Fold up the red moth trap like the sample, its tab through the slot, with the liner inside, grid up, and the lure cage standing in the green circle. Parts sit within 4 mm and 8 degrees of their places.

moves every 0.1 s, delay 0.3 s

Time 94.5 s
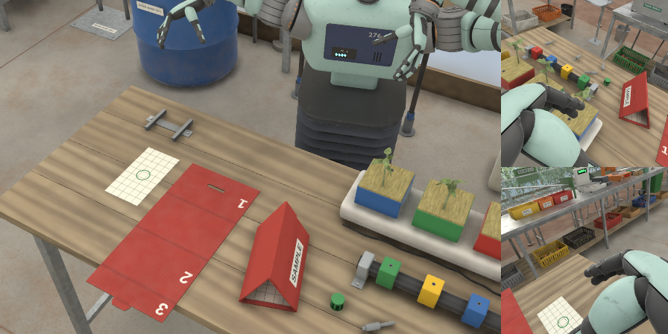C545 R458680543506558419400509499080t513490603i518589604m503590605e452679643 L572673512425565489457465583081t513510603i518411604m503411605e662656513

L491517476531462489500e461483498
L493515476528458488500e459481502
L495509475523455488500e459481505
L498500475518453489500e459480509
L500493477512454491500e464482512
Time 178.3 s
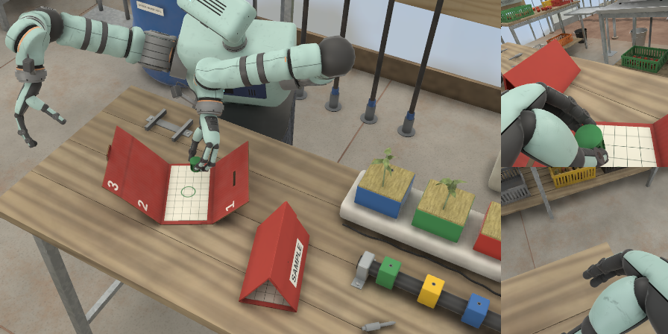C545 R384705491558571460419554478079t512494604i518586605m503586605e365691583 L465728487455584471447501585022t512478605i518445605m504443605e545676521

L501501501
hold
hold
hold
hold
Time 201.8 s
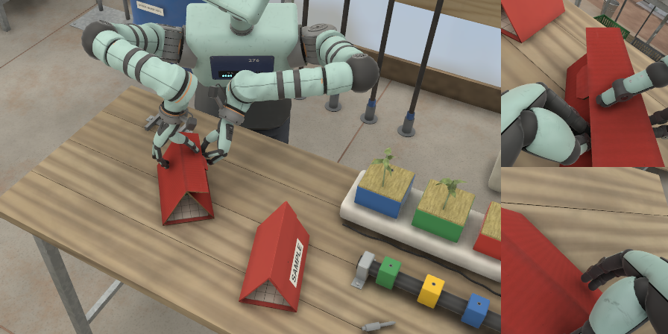C545 R457730496542591506411542486070t512497604i518580605m504580606e408683551 L466736503416553487462460584000t509459601i516463603m501458605e566699540

R498503500t501505501 L502500501t504488494i500509496m502507497
Lt502496498i501502499m500504498
Rt501505500 Lt501503500i502498501m500502499
Li502498501
Lt500502500i501498501m500501500
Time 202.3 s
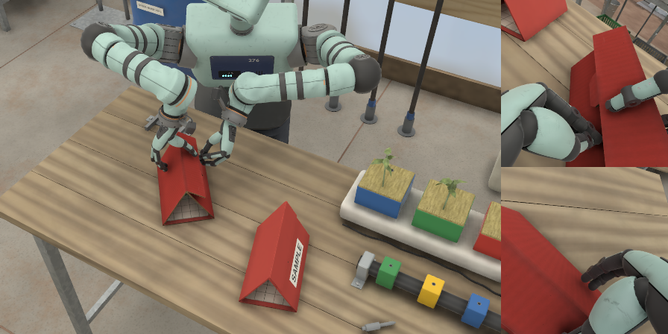C545 R456732496541591506410542486069t513498605i518580605m504580606e407684551 L468737503416553487462460584000t510459602i517462604m503457606e568700540

Rt501505501
L503498501t500502500i501499500
R500501501 L508497500
R500501501500499500500 L510496498
R500501500t501504500 L511495495i501497501
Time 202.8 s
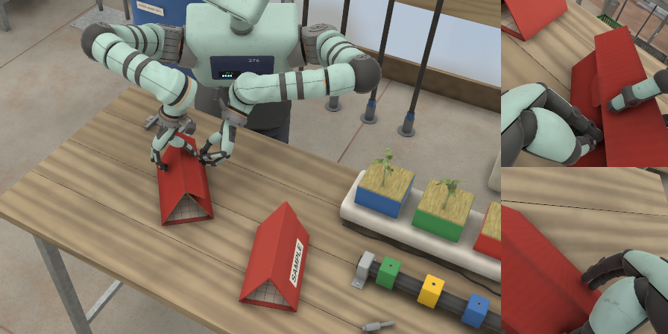C545 R456732496541591506410542486067t513499605i518580605m504580606e407684551 L468737503416553487462460584000t510461601i519461605m502458606e568700540

R500501500500499500500t501503500 L508495490t500501500
R500501500500499500500 L505495485
R499501500500499500500 L501497484t499501500
Rt501502501 L498499485i501497501
L497500489
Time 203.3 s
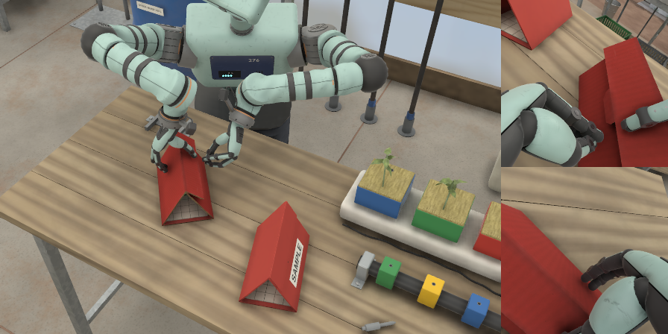C545 R456733495541591507410542485067t513500604i518580605m504580606e407684551 L473736498416553487462460584000t510462601i519462604m502458606e572700541

L496501494
L495501498t499502500e492499498
L494501500e492499498
L493500500i501497501e491502497
Rt500502500 L493499500e493504497
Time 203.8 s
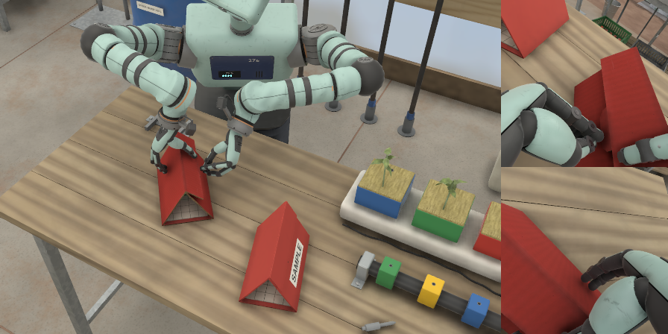C545 R456733495541591507411542484068t513499605i518580605m504580606e407684551 L471736493416553487462460584000t510462601i519461604m502458606e570702540

L495498501
L497498501
Rt499500499i500499500 Lt499501501
L498497501i501499500m501501499
Rm500498500 Lt499500501
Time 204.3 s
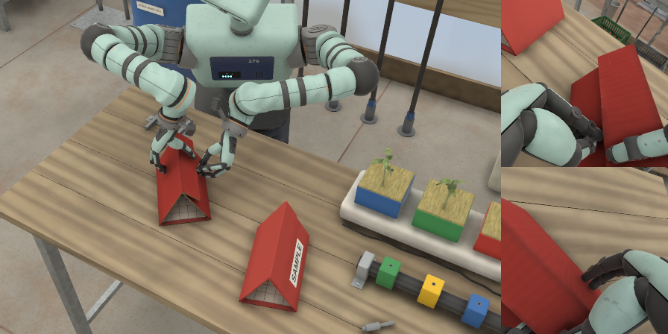C545 R455733495541591507410542484067t514501605i518581605m504581605e407684551 L468737493416553487462460584000t510463601i520460605m503458606e567701540

Rt499499500i500498501
hold
Rm500497500 Li500498501
Ri500497500
hold
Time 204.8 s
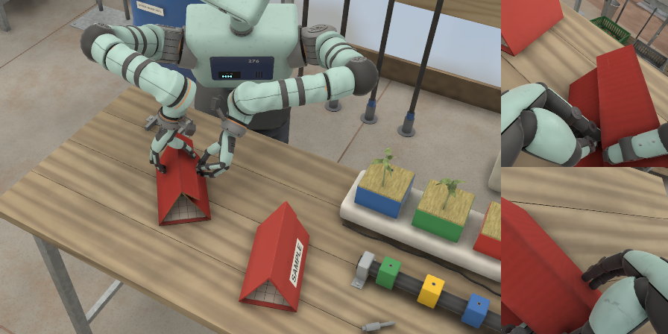C545 R455733495541591507410541484068t513500604i518581605m504581605e407684551 L467736492416553487462460584000t510463602i520461604m503458606e566701539

L499498501
Rt500500501 Li500501500
L498499501t499501500
hold
Rt500501500 L498499501
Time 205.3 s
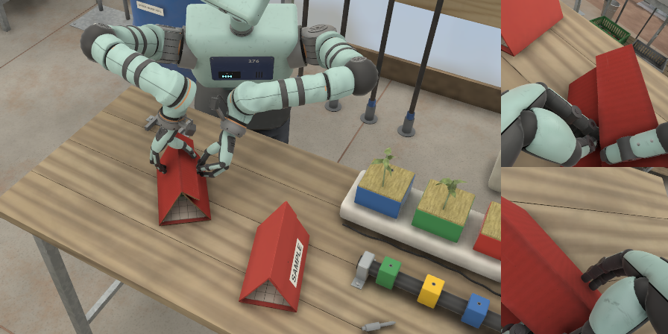C545 R455733495541591507410541484068t513499604i518580605m504580605e407684551 L467736492416553487462460584000t510462602i520459605m503458606e566701539

Rt501500500i500497501 Li499500500
Rt500505501i500494501m500497500 L499499501m500501500
hold
Lt500501500
hold
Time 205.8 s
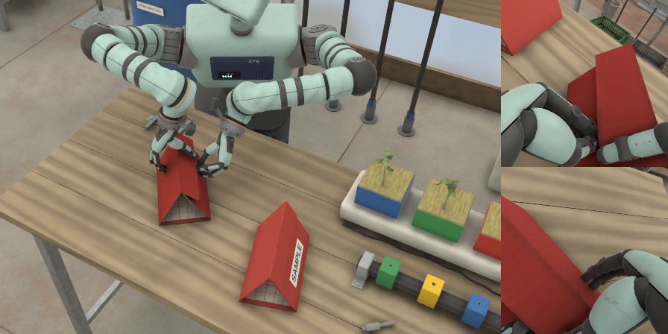C545 R455733495541591507410541484069t513499605i518580605m503580605e407684551 L467736492416553487462460584000t510462601i520460605m503458605e565701539

Rm500497500 Li500501500
Rt500503500
hold
R501501501500500500500 L499498500
R500502501500501501500
R499503501
R499503501500502500500
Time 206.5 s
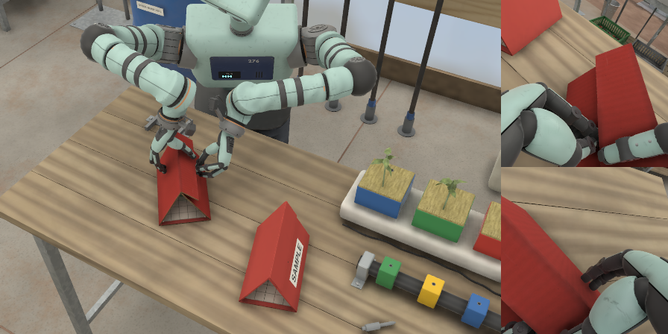C545 R455733495540591507410541484066t513500605i518579605m503579605e407684551 L466736492416553487462460584000t510463601i519460605m503458606e565701539

R498504501t501505500i500497500
R498505501500501500500t501506501m500500501
R498505501t501506501
R498505501t501505501i499500500 L500499500
R498505501500500498500t501503501 L500500500
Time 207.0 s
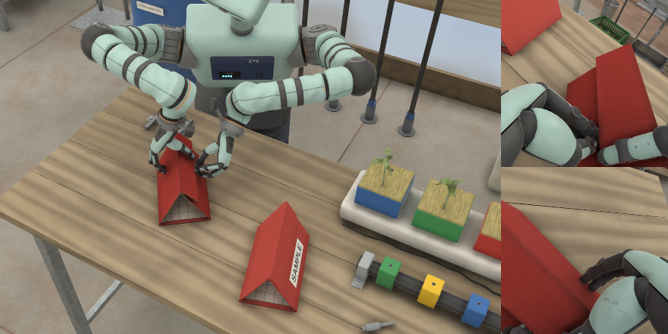C545 R454734495540592506409540486065t512499605i518576606m504577605e407684551 L466736492416553487462460584000t510463601i519460605m503458606e565701539

R499504501t501501500i500501500 L500500501500499500500
R499504501501500498500t501501500i500502500 L500501501
R499504501501500498500t500503500i500501500
hold
R500503500i500499500 Lt500501500m499500500
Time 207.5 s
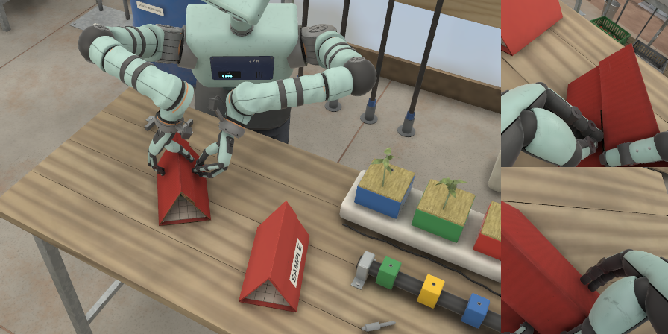C545 R453736495541591505410541486067t513498605i518577605m504578606e405686551 L467737492416553487462460583000t510463601i519460605m503459605e565701539

Rt500503501
hold
Rt500502501i500501500
Rt500503501 Li499500500m500499500
R500499500500500500500t500505501i500499501m500499500
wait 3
